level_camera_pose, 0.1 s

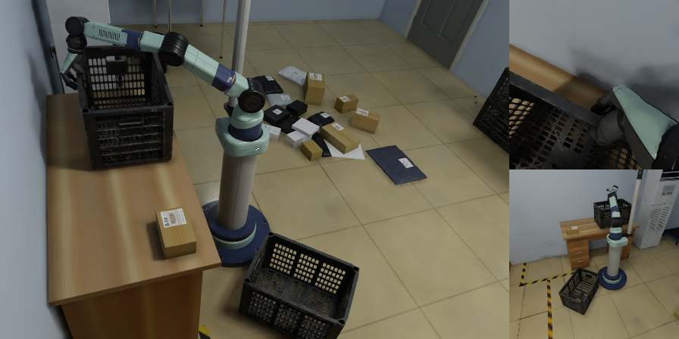R -596 951 1455, 44 88 -15, -86 37 -35, 7, tips 15 30 123, 21 51 125, 5 53 125, -12 53 121, -28 49 108. Camera 1925, 9 67 74, 99 -13 0
R351738614544588485414537465007t500500500i500500500m500500500r500500500l500500500

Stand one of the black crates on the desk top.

R351738614548586486416542465000t505526491i498480489m500489494r501492497l501499500
